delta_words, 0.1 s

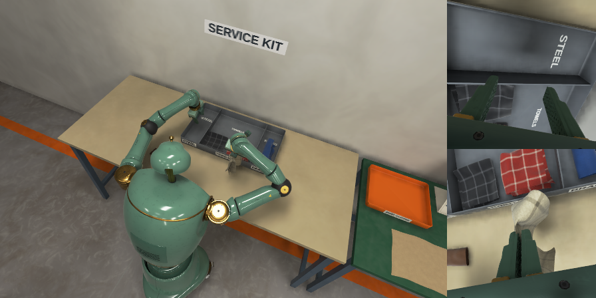R 130 1060 821, 0 90 44, 93 17 -34, 3. L -75 1134 1139, 18 96 23, 42 -29 86, 60. Base. Camera 1287, 5 78 62, 100 -7 0

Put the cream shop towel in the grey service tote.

R right 0 close 1 L right 0 B501560500
